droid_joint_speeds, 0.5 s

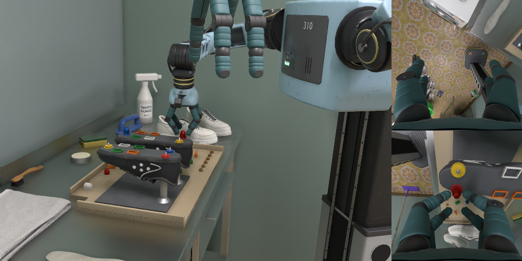R joints 63 71 -78 133 73 -95 83, 334 -268 1080, -6 -15 -99, 93 -38 0, 19, tips 18 -17 131, 19 18 131, -19 17 130, -19 -17 130. L joints -11 129 20 93 -52 93 -75, 430 388 1361, 0 0 -100, 0 -100 0, 112, tips 19 66 131, 19 -66 131, -19 -66 131, -19 66 131. Torso joints 888. Base. Camera 574 853 1413, -23 -93 -28, -97 23 3

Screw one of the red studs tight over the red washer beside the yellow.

[0.06, 0.14, -0.10, 0.15, -0.24, 0.27, -1.92, 0.82, 0.000, 0.000, 0.000, 0.000, 0.000, 0.000, 0.000, 0.000, 0.000, 0.000, 0.000, 0.000, 0.00, 0.00, 0.00, 0.00, 0.00, 0.00, 0.00, 0.00, 0.000, 0.000, 0.000, 0.000, 0.000, 0.000, 0.000, 0.000, 0.000, 0.000, 0.000, 0.000, 0.000, 0.000, 0.000, 0.000]
